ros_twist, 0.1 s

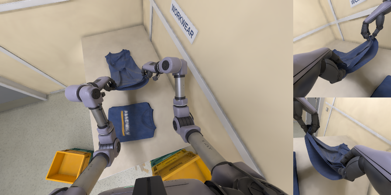R 576 -43 248, -3 17 -98, 79 61 8, 2, tips 16 43 122, 21 59 126, 5 61 125, -11 55 122, -30 54 109. L 516 170 248, 2 -29 -96, -97 22 -9, 0, tips 16 -47 120, 22 -62 126, 5 -61 124, -11 -54 122, -30 -55 110. Base. Camera 216 -6 802, 36 -4 -93, -11 -99 0

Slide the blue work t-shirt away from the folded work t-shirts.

right_twist: {linear: {x: -0.020, y: 0.002, z: -0.070}, angular: {x: 0.00, y: 0.00, z: 0.00}}
right_gripper: {position: 0.000}
right_thumb: {thumb_x: 0.000, thumb_y: 0.000, thumb_z: 0.000}
right_index: {index_x: 0.000, index_y: 0.000, index_z: 0.000}
right_middle: {middle_x: 0.000, middle_y: 0.000, middle_z: 0.000}
right_ring: {ring_x: 0.000, ring_y: 0.000, ring_z: 0.000}
right_little: {little_x: 0.000, little_y: 0.000, little_z: 0.000}
left_twist: {linear: {x: -0.031, y: -0.007, z: -0.070}, angular: {x: 0.00, y: 0.00, z: 0.00}}
left_gripper: {position: 0.000}
left_thumb: {thumb_x: 0.000, thumb_y: 0.000, thumb_z: 0.000}
left_index: {index_x: 0.000, index_y: 0.000, index_z: 0.000}
left_middle: {middle_x: 0.000, middle_y: 0.000, middle_z: 0.000}
left_ring: {ring_x: 0.000, ring_y: 0.000, ring_z: 0.000}
left_little: {little_x: 0.000, little_y: 0.000, little_z: 0.000}
cmd_vel: {linear: {x: 0.000, y: 0.000}, angular: {z: 0.00}}
